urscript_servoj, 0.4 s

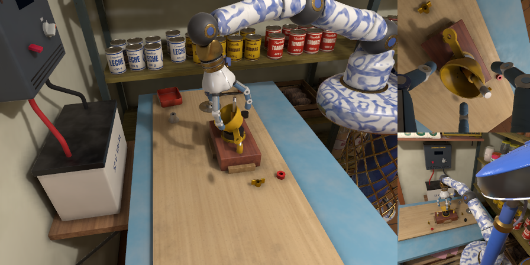R joints -7 62 25 37 -16 97 -98, 611 164 156, -26 0 -97, -48 87 13, 103, tips 0 -60 147, 51 30 146, -52 30 147. Torso joints 554. Base. Camera 771 828 593, -9 -80 -60, -99 14 -5
servoj([-0.1239, 1.0841, 0.4327, 0.6519, -0.2810, 1.6942, -1.7046])
rq_move(70)
set_thumb([0.000, -0.060, 0.147])
set_index([0.051, 0.030, 0.146])
set_middle([-0.052, 0.030, 0.147])
set_torso([0.554])
set_base([0.000, 0.000, 0.0000])

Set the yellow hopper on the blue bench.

servoj([-0.1262, 1.0997, 0.4294, 0.6546, -0.2853, 1.6832, -1.7100])
rq_move(69)
set_thumb([0.000, -0.060, 0.146])
set_index([0.052, 0.030, 0.146])
set_base([0.000, 0.000, -0.0003])
